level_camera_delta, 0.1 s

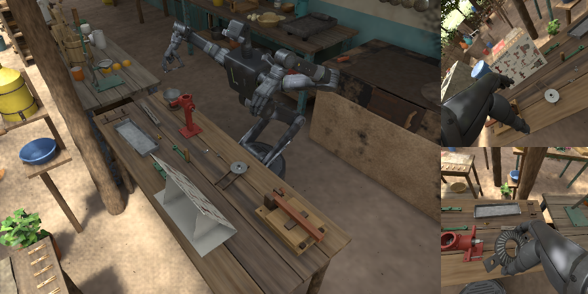R -313 842 1639, 26 89 -36, -96 21 -17, 84, tips 14 -2 125, 23 96 126, 6 97 126, -10 43 56, -22 41 51. L 144 769 1101, 1 100 -1, 80 0 59, 96, tips 15 12 123, 21 -106 124, 4 -106 125, -13 -107 122, -28 -104 102. Base. Camera 1171, -3 67 74, 100 5 0

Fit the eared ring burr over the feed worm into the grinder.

R509496491501500501485t501527501i499487501m501484500r500500500l501499501 L509505490501500501500t500500500 B500500499
